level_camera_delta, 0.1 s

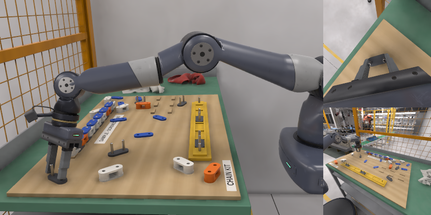R -290 386 758, -22 94 -26, -77 0 64, 45. Base. Camera 422, -1 29 96, 100 5 0

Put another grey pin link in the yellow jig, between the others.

R501478500500500500490 B500500500
